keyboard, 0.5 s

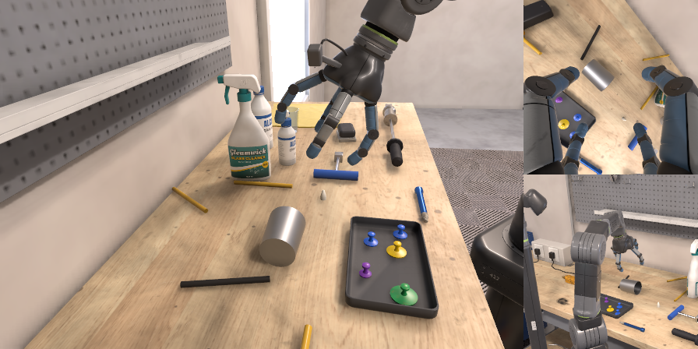R 79 217 550, -50 87 3, 22 9 97, 121, tips 0 -69 147, 69 0 147, 0 68 147, -69 0 147. Camera 1332, -3 46 89, 100 6 0

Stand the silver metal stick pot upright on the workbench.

> a18 f14 s3 k3 q14
